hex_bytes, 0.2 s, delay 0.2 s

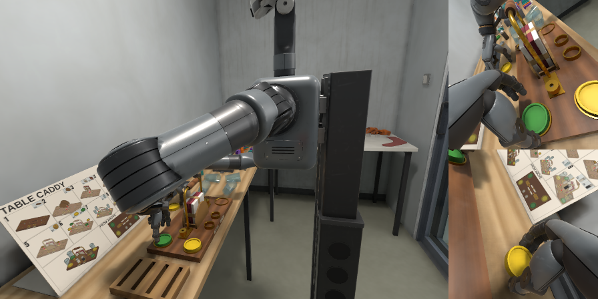R -276 528 959, 0 100 0, -88 -1 -47, 57, tips 17 11 123, 27 86 125, 6 84 125, -13 40 67. L -252 474 686, 2 100 0, -5 0 -100, 72, tips 17 -2 123, 28 -90 125, 6 -91 124, -13 -40 66. Base. Camera 545, -2 27 96, 100 6 0

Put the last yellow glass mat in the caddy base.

8008008008008008009798017C78007FD7E28008008388028008008008008008008008008003E7800800800800800800800800800800800800800800800
